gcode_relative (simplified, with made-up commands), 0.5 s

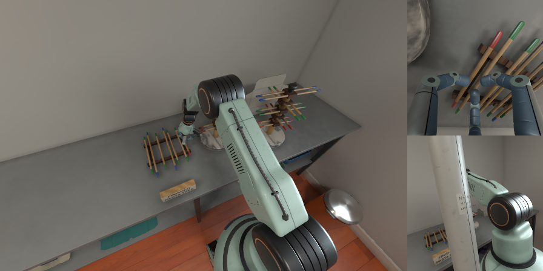R 598 76 47, 0 21 -98, -2 98 21, 21, tips 0 -19 133, 16 9 133, -16 9 133. Base. Head -22 50. Camera 39 181 766, 59 -24 -77, -38 -93 0

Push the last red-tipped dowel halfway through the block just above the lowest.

G91 G1 X-0.7 Y5.2 Z-20.3 A0.0 B0.0 C0.0 S21.4
